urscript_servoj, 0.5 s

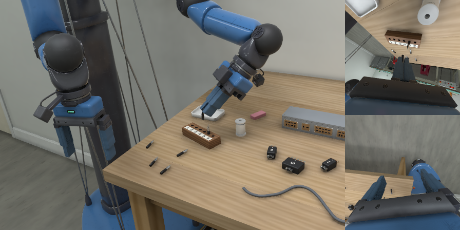R joints 20 -2 110 0 -106 -138, 405 -333 110, 4 -1 -100, -88 -47 -3, 94. L joints -13 23 64 41 -103 -93, 466 -17 98, -41 -57 -72, 90 -39 -20, 5. Torso joints 770. Camera 1086 -644 539, -69 57 -45, 67 73 -12
servoj([0.3480, -0.0401, 1.9260, 0.0014, -1.8445, -2.4043]) # right
rq_move(0) # right
servoj([-0.2201, 0.3947, 1.1177, 0.7181, -1.8025, -1.6194]) # left
rq_move(241) # left
set_torso([0.770])

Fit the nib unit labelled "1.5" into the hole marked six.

servoj([0.3485, -0.0412, 1.9276, 0.0017, -1.8450, -2.4048]) # right
servoj([-0.2006, 0.5860, 0.6764, 0.6703, -1.6857, -2.1986]) # left
rq_move(255) # left
